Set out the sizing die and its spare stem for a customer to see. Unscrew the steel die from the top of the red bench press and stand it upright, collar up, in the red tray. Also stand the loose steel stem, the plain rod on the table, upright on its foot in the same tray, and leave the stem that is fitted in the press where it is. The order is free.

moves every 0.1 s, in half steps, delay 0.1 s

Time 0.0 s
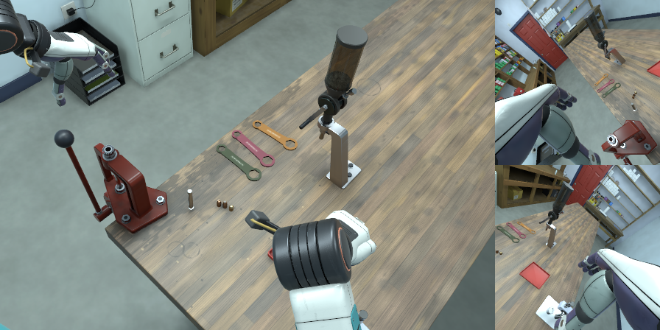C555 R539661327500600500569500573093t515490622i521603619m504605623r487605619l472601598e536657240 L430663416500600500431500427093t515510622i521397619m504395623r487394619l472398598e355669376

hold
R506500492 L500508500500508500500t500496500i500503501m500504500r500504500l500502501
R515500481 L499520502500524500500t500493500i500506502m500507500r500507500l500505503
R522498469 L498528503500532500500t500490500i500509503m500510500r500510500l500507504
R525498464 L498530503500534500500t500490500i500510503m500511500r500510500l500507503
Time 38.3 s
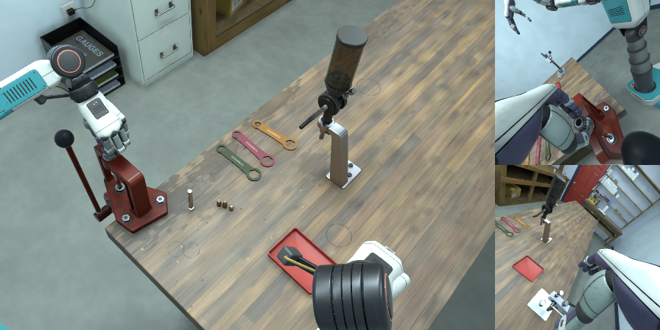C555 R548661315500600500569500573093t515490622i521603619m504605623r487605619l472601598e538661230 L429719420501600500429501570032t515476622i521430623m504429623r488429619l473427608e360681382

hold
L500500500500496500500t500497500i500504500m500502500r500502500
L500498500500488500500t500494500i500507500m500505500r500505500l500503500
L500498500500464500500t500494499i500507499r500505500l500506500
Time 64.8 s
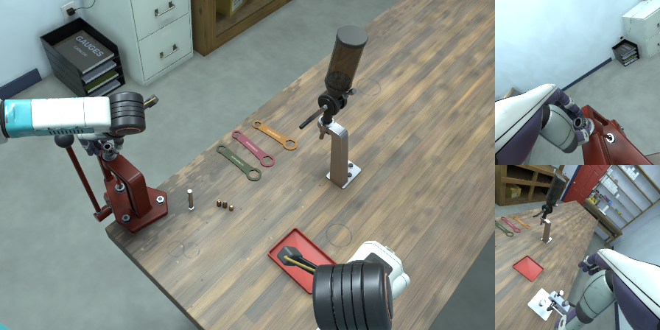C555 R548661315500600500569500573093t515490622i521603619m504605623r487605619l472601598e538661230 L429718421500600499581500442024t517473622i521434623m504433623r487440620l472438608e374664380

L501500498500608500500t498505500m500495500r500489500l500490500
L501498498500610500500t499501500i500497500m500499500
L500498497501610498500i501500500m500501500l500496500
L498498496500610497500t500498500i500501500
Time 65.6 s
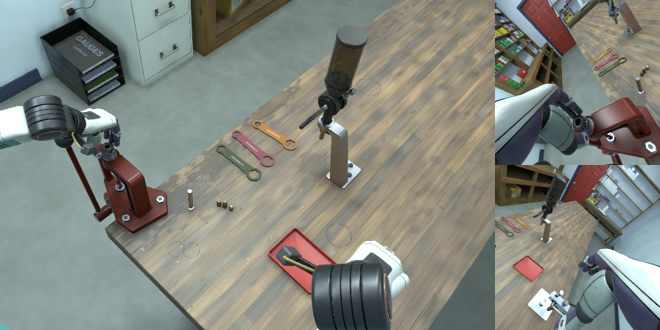C555 R548661315500600500569500573093t515490622i521603619m504605623r487605619l472601598e538661230 L430718420499600500438500421032t515476622i521429623m504429623r487428620l472427608e339684372

L497498500498592499500
L497498500498594499500
L497500500498594499500
L499500502500598500500
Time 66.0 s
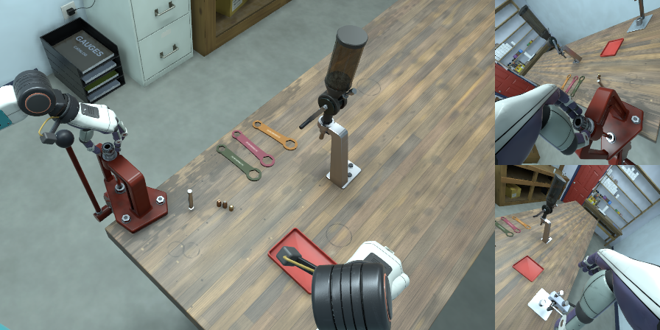C555 R548661315500600500569500573093t515490622i521603619m504605623r487605619l472601598e538661230 L429718420499600500402499480032t515476622i521429623m504429623r487428620l472427608e339686372

L499500502500606500500
L500498500498604499500
L500500500498594499500
L498500499500566500500
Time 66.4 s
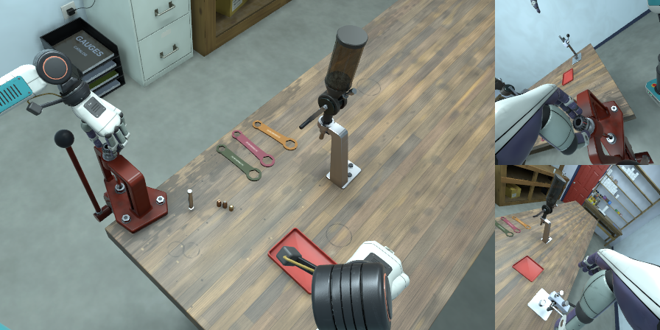C555 R548661315500600500569500573093t515490622i521603619m504605623r487605619l472601598e538661230 L429718420501600500420501560032t515476622i521429623m504429623r487428620l472427608e357681381

L498500499502530501500
L498498499502508501500
hold
hold
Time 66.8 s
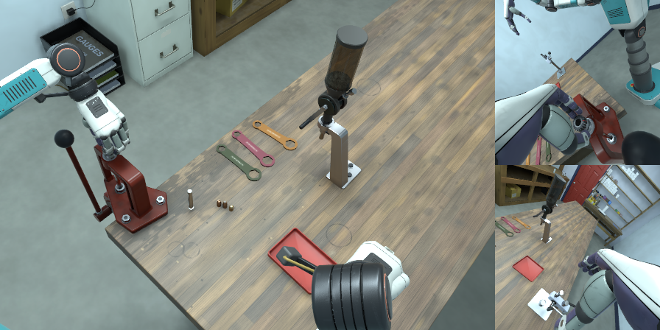C555 R548661315500600500569500573093t515490622i521603619m504605623r487605619l472601598e538661230 L429718420500600500429500571032t515476622i521429623m504429623r487428620l472427608e360681382

L500500500500496500500t500496500i500505500m500504500r500505500l500501500
L498500499500488500500t500495500i500506500m500505500r500506500l500505500
L498498499500464500500t500495500i500507500m500505500r500506500l500508500
L498498499500436500500t499496500i500505499m500505500r500505500l500504500
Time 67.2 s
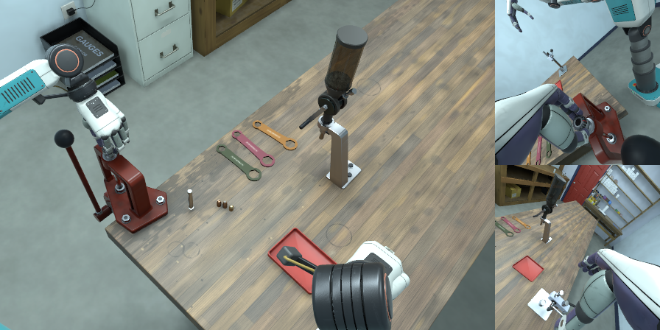C555 R548661315500600500569500573093t515490622i521603619m504605623r487605619l472601598e538661230 L429718420500600500421500561024t515472622i521434623m504433623r487434620l472432608e357682381

L498500499500412500500t500494498i500506499m500501499r500505500l500504500e423512466
L501500498500398500500t503479492i500513497m500505498r500505500l500505500
L501500498500398500500t505467484i499521494m500509496
L501498498501402498500t506464481i499523493m500511496
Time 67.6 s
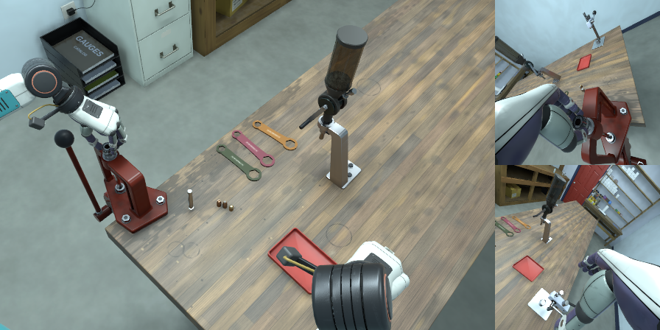C555 R548661315500600500569500573093t515490622i521603619m504605623r487605619l472601598e538661230 L429718420499600500400499503020t514469621i522435623m504435622r487440620l472437608e345684375

L501498498501404498500i498526492m501512496
L502500501500404500500t506468483i498527491r500501500l500502500
L502500501500402500500t505470485i499524493m501511496
L502500501500400500500t503474488i502520494m501507497e514480508
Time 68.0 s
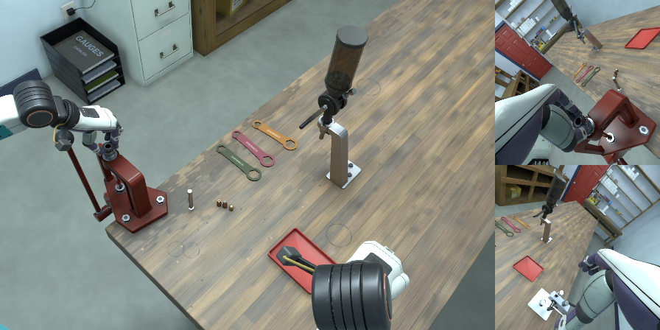C555 R548661315500600500569500573093t515490622i521603619m504605623r487605619l472601598e538661230 L429718420500600499423499436018t516468621i518434623m504436622r487441620l472439608e338688371

L500500500502400501500t501482493i502516496m501504498
L502500501500396503500t500486495i501513497m501503499
L502500501499390502500t500489497i500512498e574446532
L502500501502388501500i499513497m500504499
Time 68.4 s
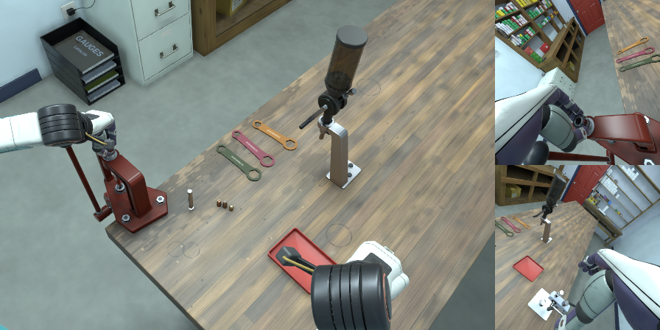C555 R548661315500600500569500573093t515490622i521603619m504605623r487605619l472601598e538661230 L430718420501600499500499400019t514469622i521435623m504435623r487441620l472440608e349679376

L499500502500388503500t503486495i499513497
L499500502499390502500t503484494e600460524
L499500502499390502500t504480493i499513497m500504499e597454514
L499498502499394504500t504477491i499516496m500505498e592460508
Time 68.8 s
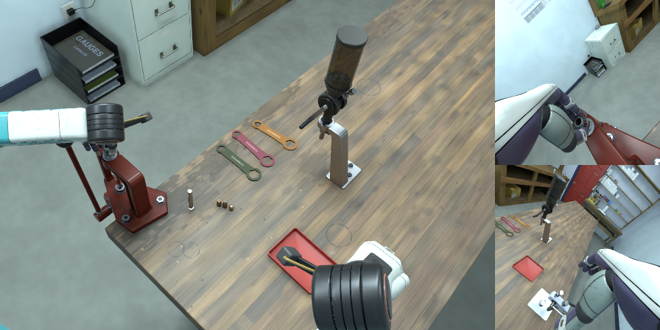C555 R548661315500600500569500573093t515490622i521603619m504605623r487605619l472601598e538661230 L430718421502600500567499426019t514470622i521435623m504436622r487441620l472440608e363672381

L498496499499406504500t504476490i499517495m500506498e580464501
L498494499499434502500e554470496
L498490499500464500500m501505498e530474493
L498492499500486500500t504478491
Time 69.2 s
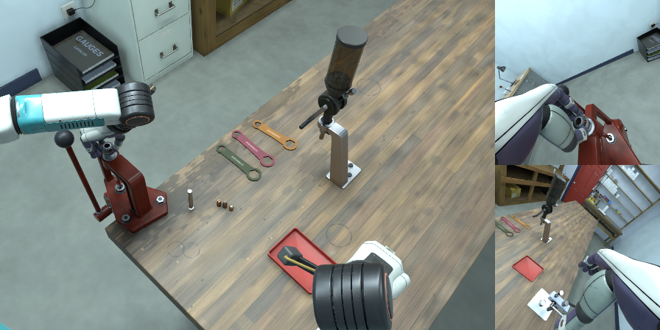C555 R548661315500600500569500573093t515490622i521603619m504605623r487605619l472601598e538661230 L429717421500600500598500478018t515469621i521435623m504436622r487441620l472440608e380663381

hold
hold
Lt502479492i499517496
L498492499t502478491i499518495
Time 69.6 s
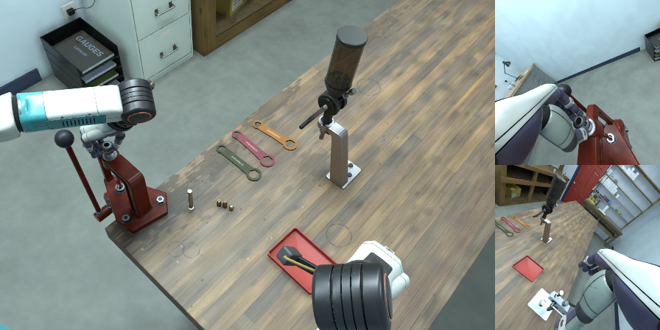C555 R548661315500600500569500573093t515490622i521603619m504605623r487605619l472601598e538661230 L429717421500600500598500479019t516469621i521435623m504436622r487441620l472440608e381663381

L500472500e503482492
L504450498500504500500t502481492i500516496e509464485
L520434490500518500500t502482493m500505498e510458480
L540438481500534500500t502481493e515462481
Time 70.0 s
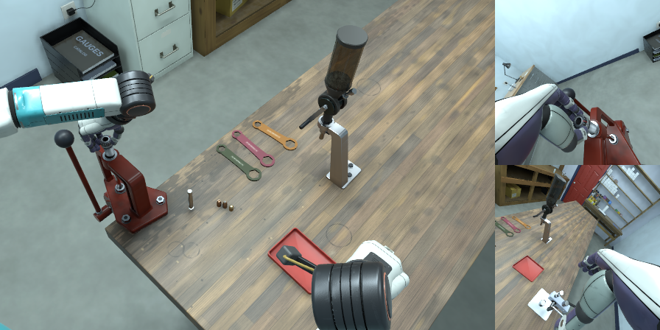C555 R548661315500600500569500573093t515490622i521603619m504605623r487605619l472601598e538661230 L430710421500600500597500477019t515469621i521435623m504436622r487441620l472440608e382659379

L567462468500548500500t503479492i499517496e527470485
L589486460502556501500e536480490
L597498456502560501500e539486492
L597504456500560500500t503479492e540490493
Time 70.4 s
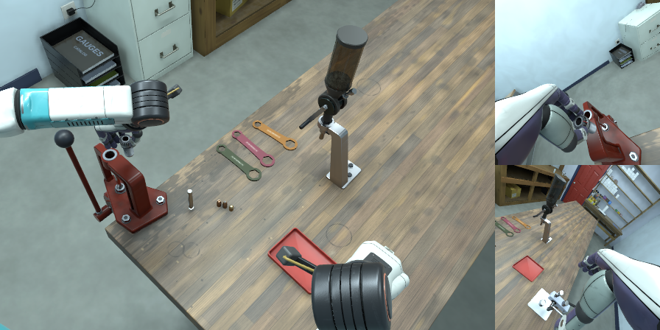C555 R548661315500600500569500573093t515490622i521603619m504605623r487605619l472601598e538661230 L446703414500600500582500443019t515470622i522435623m504436622r487441620l472440608e387652376

L596506458498560499500e540492493
L596508458498560499500e540496493
L597512456500558497500e540500493
L596516458501558498500e542502495
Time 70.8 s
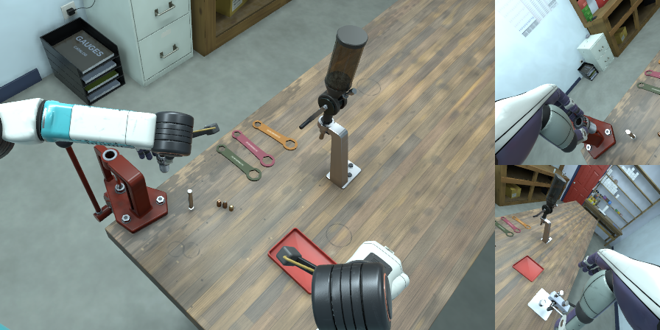C555 R548661315500600500569500573093t515490622i521603619m504605623r487605619l472601598e538661230 L470706403500600500543500410019t515470622i522436623m504436622r487441620l472440608e399651374

L593520458500560500500e541506496
L593522458498560499500e540510498
L595526459500560497500e538516499
L595526459500560497500e538518499
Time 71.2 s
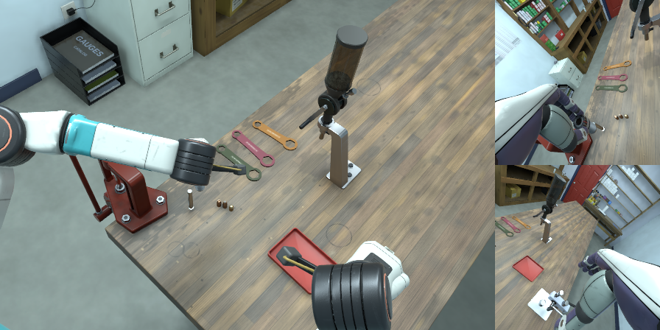C555 R548661315500600500569500573093t515490622i521603619m504605623r487605619l472601598e538661230 L488710395499600500505500400019t515470622i522436623m504436622r487441620l472440608e406652373

L593528458500558497500e541522499
L592526460500558497500e542522497
L593526461500560497500t503480492i499515496m500504499
L593526461500560497500
